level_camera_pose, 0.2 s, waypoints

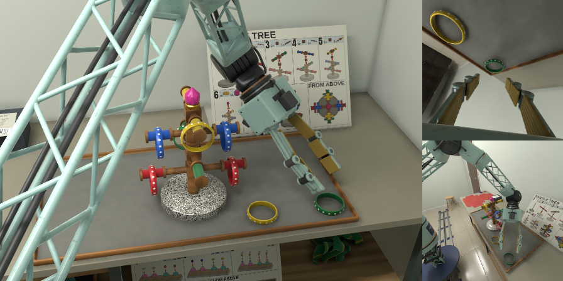R 268 748 939, 62 67 -42, 56 0 83, 82. Camera 1642, 1 57 82, 100 -1 0
R567687485562567458556500583082

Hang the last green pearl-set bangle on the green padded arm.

R569693483562567459555500583082
